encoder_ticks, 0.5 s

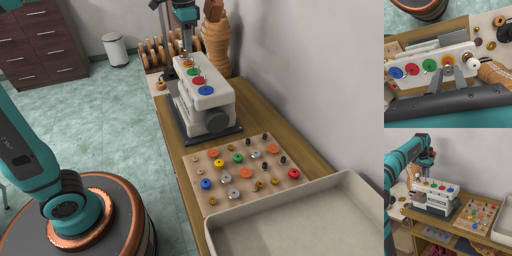R joints -1 -4 97 0 86 14, 620 12 233, 0 0 -100, 22 98 0, 26. Camera 300 -634 530, 32 67 -67, 87 -49 -8
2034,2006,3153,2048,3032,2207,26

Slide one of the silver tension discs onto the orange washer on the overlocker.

2034,2006,3198,2048,2988,2208,0
